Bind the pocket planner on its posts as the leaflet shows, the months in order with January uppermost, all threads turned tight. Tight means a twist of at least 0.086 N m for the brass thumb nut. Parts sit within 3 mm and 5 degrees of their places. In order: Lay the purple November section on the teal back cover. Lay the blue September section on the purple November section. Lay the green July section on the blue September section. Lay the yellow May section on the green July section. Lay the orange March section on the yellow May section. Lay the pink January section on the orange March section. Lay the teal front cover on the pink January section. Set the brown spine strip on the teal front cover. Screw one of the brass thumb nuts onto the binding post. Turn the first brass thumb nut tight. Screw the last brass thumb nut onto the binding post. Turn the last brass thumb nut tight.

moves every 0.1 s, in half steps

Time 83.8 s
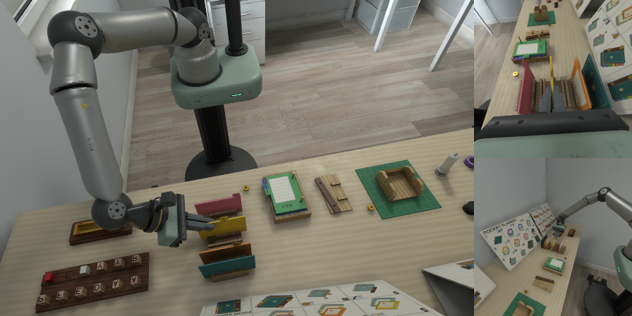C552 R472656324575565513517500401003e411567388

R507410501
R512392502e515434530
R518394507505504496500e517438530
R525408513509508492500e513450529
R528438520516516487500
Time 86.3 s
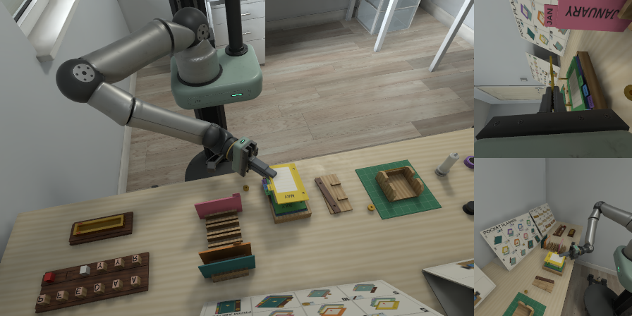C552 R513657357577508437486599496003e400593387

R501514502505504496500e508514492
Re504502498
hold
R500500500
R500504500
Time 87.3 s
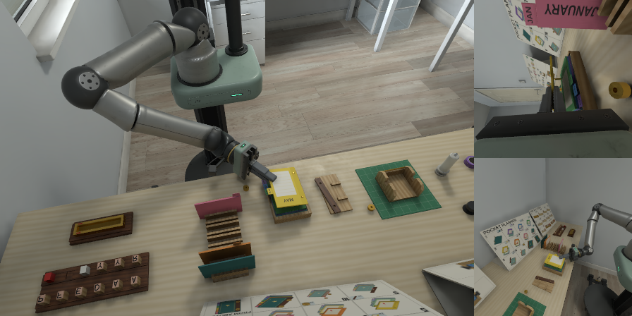C552 R513662357576509436487599498003e401597385

R500512500498500505500
R500512500499500507500
R500514500500500511500
R500512500498500512500
R500508500
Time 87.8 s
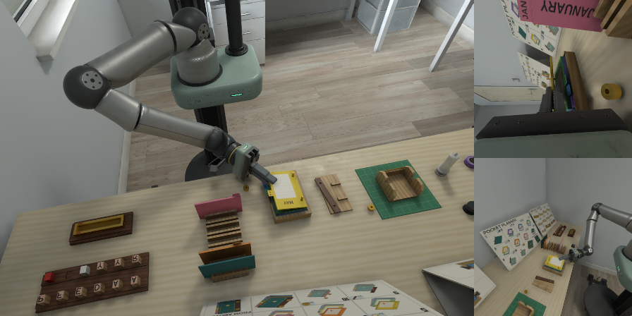C552 R513665357575514436479598496003e404595384

hold
hold
R500500500500500500510
R500500500500500500508
R498500501
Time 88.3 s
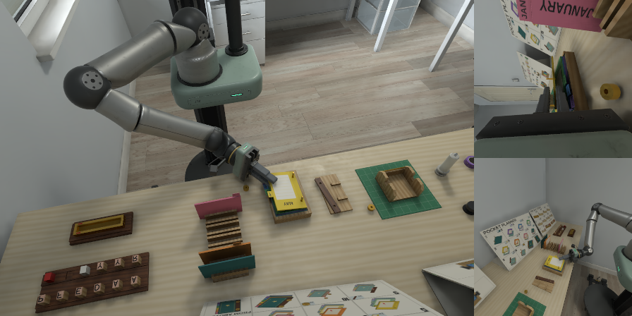C552 R513666357575514436479598496011e404595384

R483500516
R463500531
R456488534496496502500
R462476527492492506505
R472448510481480512500
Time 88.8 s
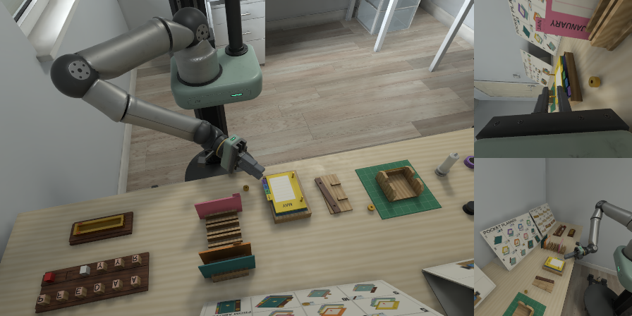C552 R504663363577513437477597493016e397591389

R481420491471470519504
R482414477466464523500e482384558
R480422469465460524500e463420570
R470444456463460525500e473446558
R461466445464462527500e493460534
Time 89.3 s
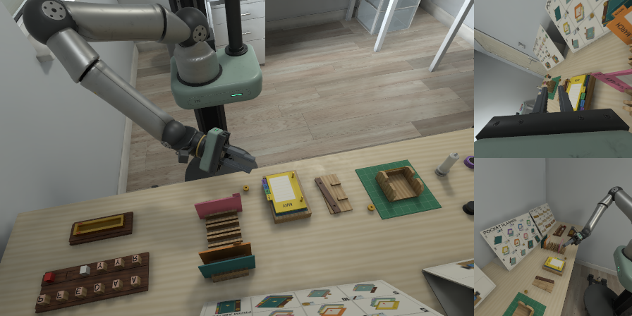C552 R497642355592516464466580450020e391566404

R456484434463462525500e508474508
R449498428463462525500e515492489
R449506428464460527500e524496479
R449508428464460527500
R449508426465462524500
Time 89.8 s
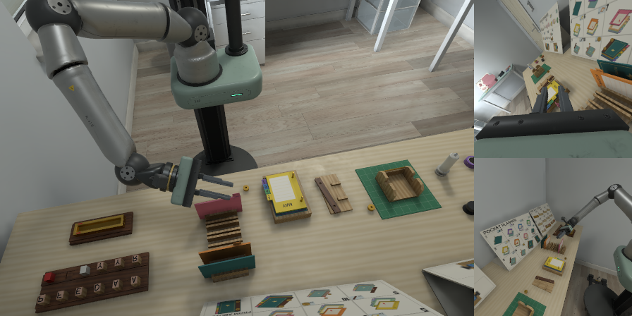C552 R483642335594531491476548416020e396562401

R448508425465462524500
R446508425463462525500
R448508425463462525500
R449510428465464524500
R455514432468466522500
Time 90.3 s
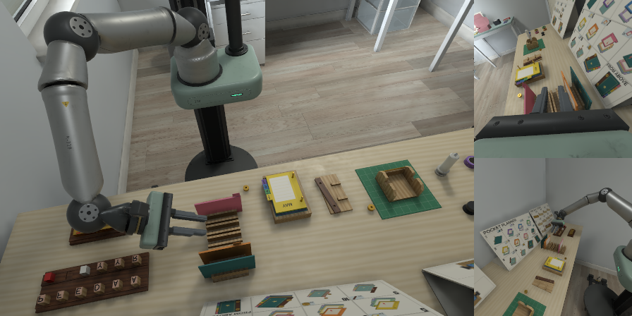C552 R469645315585552509502514401020e407568389

R469522444474472520500
R485530456479478516500
R501540473484484509500
R514548487491492504500
R513534494494498502500
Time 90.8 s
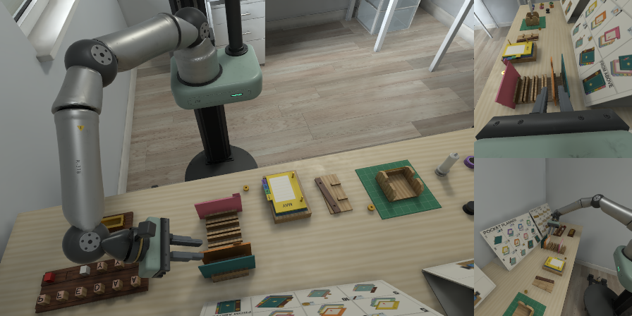C552 R467654307577562513517500401020e415579381

hold
R500500500500500500500
hold
hold
R516512502
R530524504
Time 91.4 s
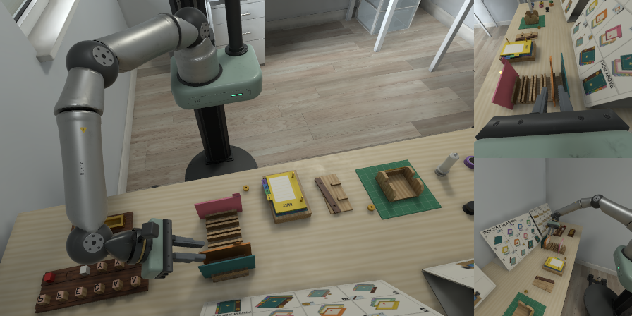C552 R468655307577563513517500401020e416580380

R531524506
R521518504
R514512503
R509506500500500500480
hold
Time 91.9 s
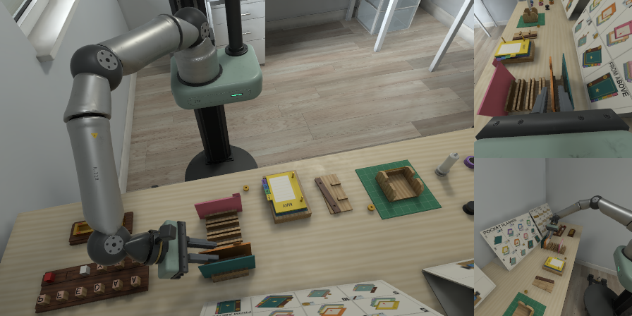C552 R474660308577562513517500401020e418581379

R500500500
hold
R500496500
R500474500e510476502
R502446499e508460509
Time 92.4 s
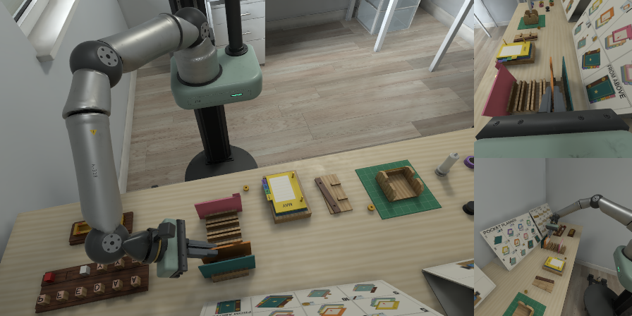C552 R474658308577562513517500401003e419579379

R509418500
R514402503
R520404511506504498500
R525420518512510493500
R529452531520518485500
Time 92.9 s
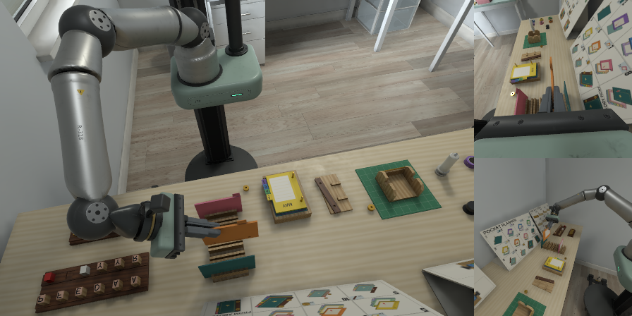C552 R479633311580559512511505401003e419564385

R535482541526526480500
R538500549531532476500
R540510552535534474500e465488526
R538514553536534473500
R537516551536534473500
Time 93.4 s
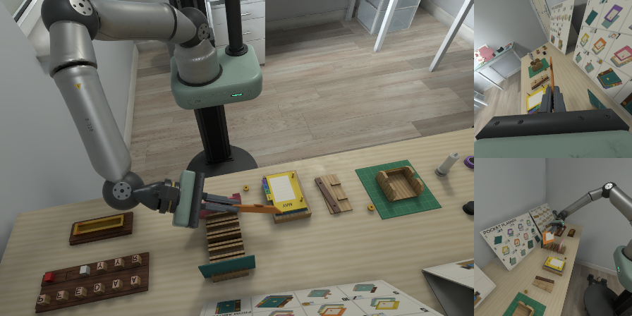C552 R490635325593537501486536408003e410560392

R537516551537534475500e438526527
R537514551535536476500e431538528
R536514552535536474500
R536516552535534474500
R537518550536534473500e440572522
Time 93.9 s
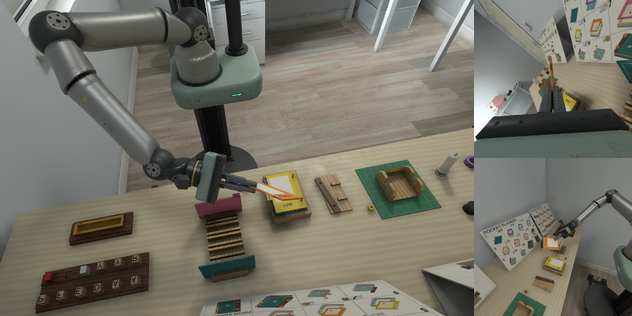C552 R499639337596519480472566431003e393571399

R534516548535534474500e447584519
R533516547533534475500e456580515
R530518544534532477500e479562502
R529526542534530477500e511528480
R525532537532530478500e535504461
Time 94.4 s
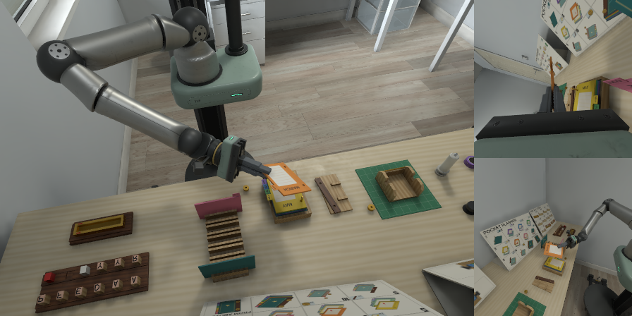C552 R509645351588507453476592469003e385588400

R519540529529530481500e548502451
R515548524527528482500e554518448
R513556520527526482500e556528448
R511556515525524483500e557536451
R506538508515516489500e539526468
